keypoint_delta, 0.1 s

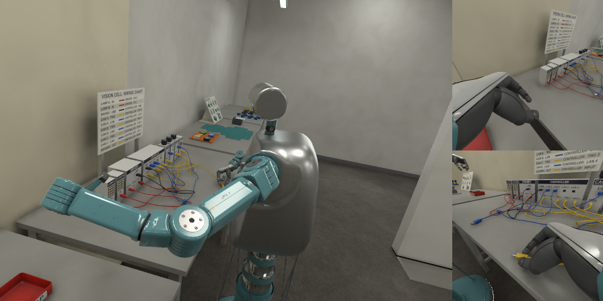R 80 681 1431, 5 74 -67, -100 0 -8, 0, tips 15 35 123, 17 58 124, 7 43 66. L -321 462 698, 36 74 56, 84 0 -54, 12, tips 15 -28 125, 15 -66 125, 6 -43 74. Base. Camera 694, 5 31 95, 99 -14 0

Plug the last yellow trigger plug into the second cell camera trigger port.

R500496500505500500496500500t502511497i502488496m500500497 L500500500504500498496500503t500500500i500500500m500500500
